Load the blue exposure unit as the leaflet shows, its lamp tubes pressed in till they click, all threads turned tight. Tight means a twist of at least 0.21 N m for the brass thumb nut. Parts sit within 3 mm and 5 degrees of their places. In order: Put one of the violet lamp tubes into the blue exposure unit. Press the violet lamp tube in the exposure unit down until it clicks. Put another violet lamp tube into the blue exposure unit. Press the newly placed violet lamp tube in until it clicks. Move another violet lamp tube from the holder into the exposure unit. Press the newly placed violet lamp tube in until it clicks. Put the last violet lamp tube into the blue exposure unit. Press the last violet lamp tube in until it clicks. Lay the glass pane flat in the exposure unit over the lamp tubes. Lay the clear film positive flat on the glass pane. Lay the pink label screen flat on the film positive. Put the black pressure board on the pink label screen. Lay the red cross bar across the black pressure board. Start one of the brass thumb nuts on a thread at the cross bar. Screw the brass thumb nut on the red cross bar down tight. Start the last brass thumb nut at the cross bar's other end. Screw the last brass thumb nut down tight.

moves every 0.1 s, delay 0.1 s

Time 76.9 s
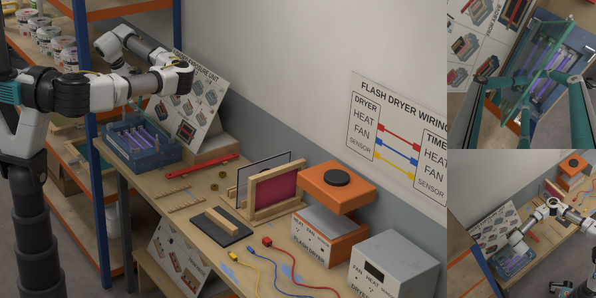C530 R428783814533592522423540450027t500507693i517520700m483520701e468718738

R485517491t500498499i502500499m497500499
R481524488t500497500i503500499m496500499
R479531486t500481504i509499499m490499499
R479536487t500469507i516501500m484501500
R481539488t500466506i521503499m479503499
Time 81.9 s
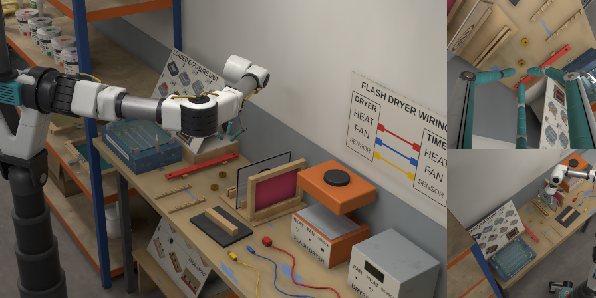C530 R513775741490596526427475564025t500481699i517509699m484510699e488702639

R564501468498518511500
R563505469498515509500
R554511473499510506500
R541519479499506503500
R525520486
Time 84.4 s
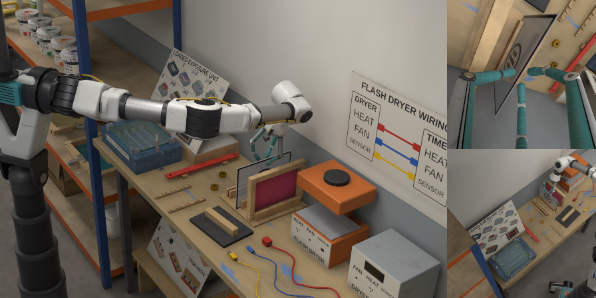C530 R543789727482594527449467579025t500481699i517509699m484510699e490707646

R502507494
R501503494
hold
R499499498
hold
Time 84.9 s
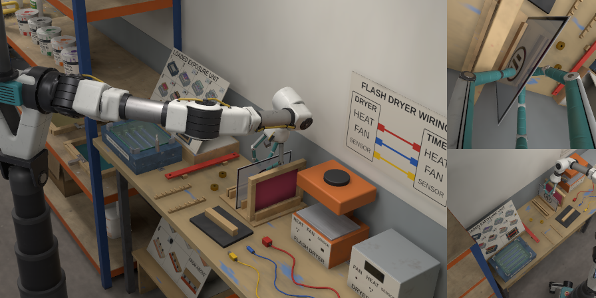C530 R544793726482594527449467579025t500481699i517509699m484510699e490708646

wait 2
Rt500517496
Rt500519495
Rt500518495
Rt500516495
Rt500516495
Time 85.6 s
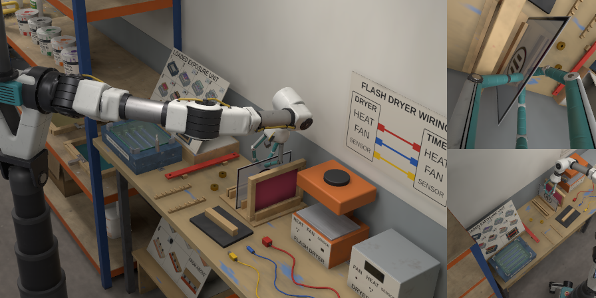C530 R544793726482594527449467579014t500498695i517510699m484510699e490708646

Rt500516494
Rt500518493
Rt500519491
Rt500520489
Rt500521488
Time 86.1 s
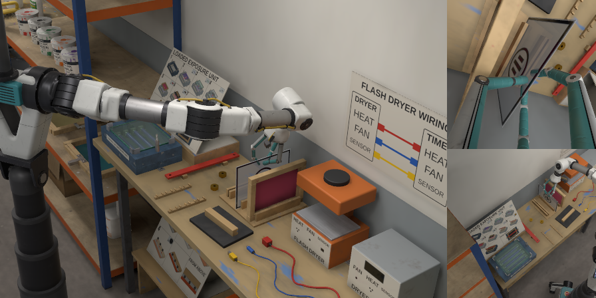C530 R544793726482595527449467579024t500508693i517516700m483517700e490708646

hold
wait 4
R498497499
R500496496
R502493492
R502482492
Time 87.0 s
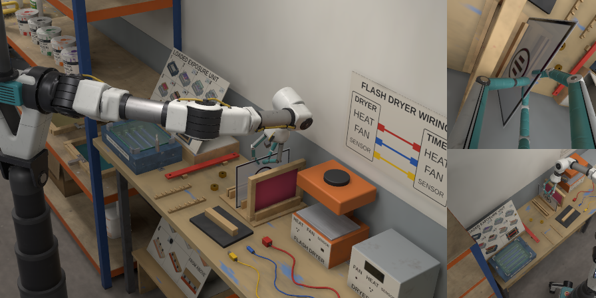C530 R544793725482595527449467579029t500511692i517518700m483519700e490708646

R500469495
R494453499501498499500
R487443503500496498500
R472445506500491496500
R458453510500486494500
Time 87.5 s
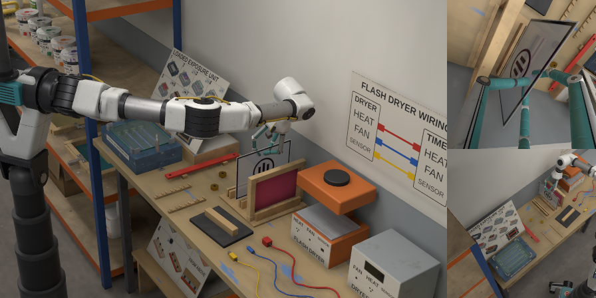C530 R544781724482595528447467578029t500512692i517519700m483519700e489705643

R450468513500481492500e494490482
R448478514500478491500e494494484
R449487514500477490500e495497488
R449491514500477491500
R449493513500477491500
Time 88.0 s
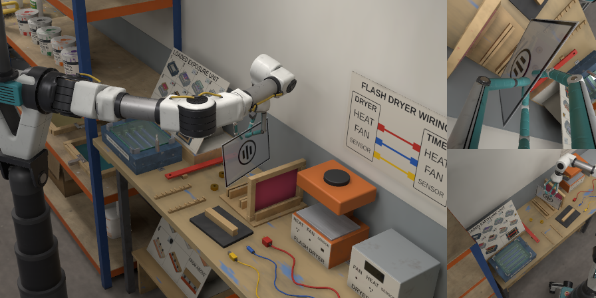C530 R527768729487596524427474563029t500512692i517519700m483519700e487700636

R449494513499477491500
R449494514499476491500
R449494514499476492500
R450494515498476492500
R451494516498476492500
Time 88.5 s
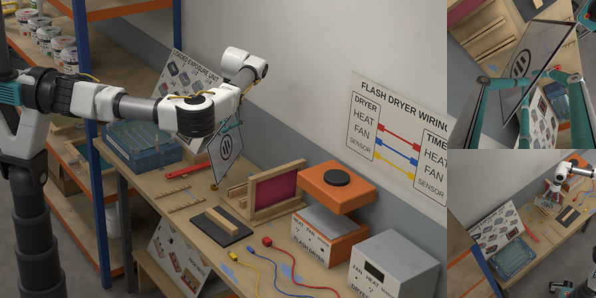C530 R506767734493598519407487534030t500512692i517519700m483519700e486699635

R452495519498476492500
R453495522498476493500
R454496525497476493500
R456496528497476493500
R458496531497476493500
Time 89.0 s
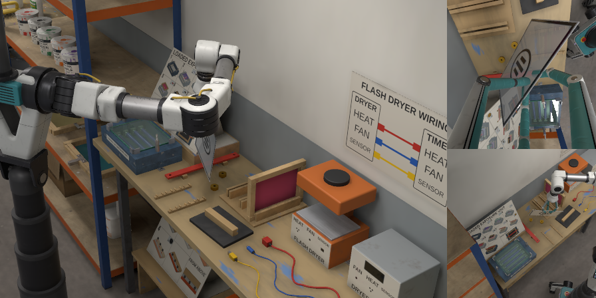C530 R488765742498599515400498502030t500512692i517519700m483519700e490704645

R460497534496476493500
R462497536496476493500e510516554
R464498538496477493500
R466497541496477493500
R467498545496477493500
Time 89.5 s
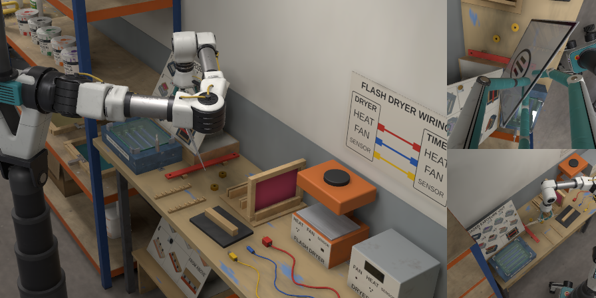C530 R475765754503599510404506473030t500512692i517519700m483519700e493710663

R464498551496479494500
R461499556496483495500
R459498560498489497500
R458498561499494498500e483505572
R458498561e481493567
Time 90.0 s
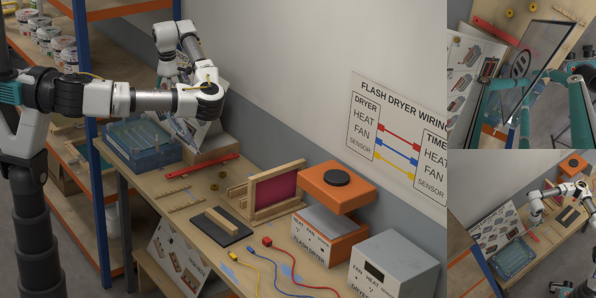C530 R462765774508599506415510448030t500512692i517519700m483519700e492715692

R458499561e478490564
R458500561
R458502561
R458506559
R460510555
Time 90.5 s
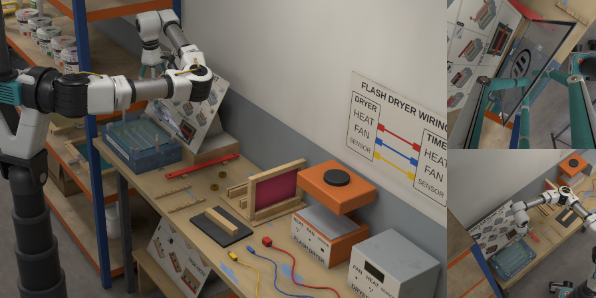C530 R444765801509599505416510446030t500512692i517519700m483519700e479713724

R464512546
R471513536
R480510522
hold
hold
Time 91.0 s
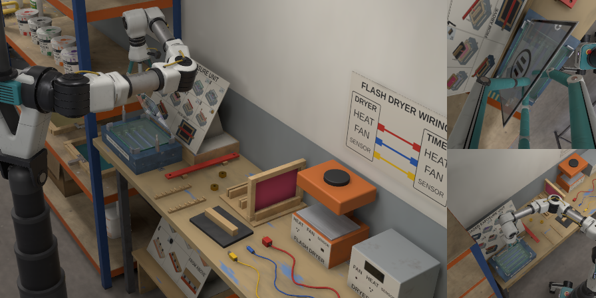C530 R432770817509599505416510446030t500512692i517519700m483519700e469714737

R498499500
hold
hold
R500500501
R502503502500499500500
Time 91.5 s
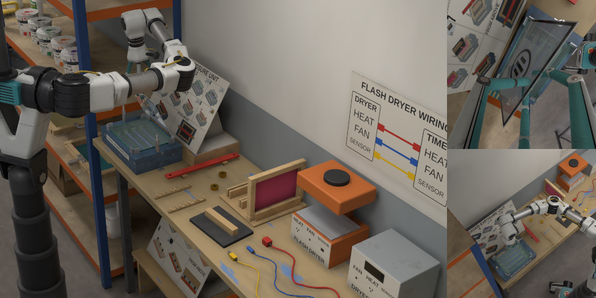C530 R432771818509599506416511446030t500512692i517519700m483519700e469715737

R502507503
R501511502
R498513500501500499500
R495515497503500496500
R489516492506500492500
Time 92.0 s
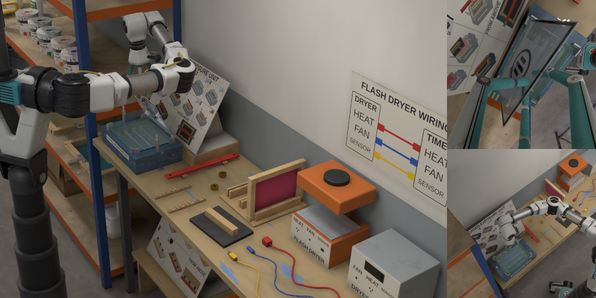C530 R433775819510599507417512446030t500512692i517519700m483519700e469716737

R483517489508500488500
R478518486510500484500
R476518485511500483500
R478516487509500485500
R483512490507500489500
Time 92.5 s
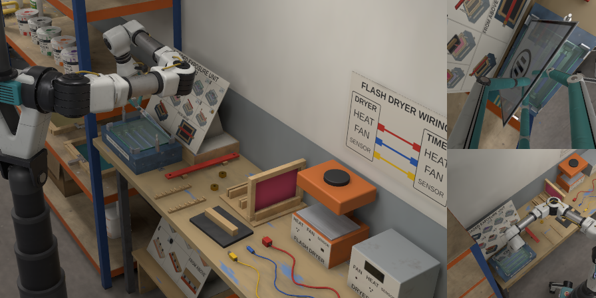C530 R428782815526595518420532448030t500512692i517519700m483519700e469718737

R490507494504500493500
hold
R498501498
hold
hold
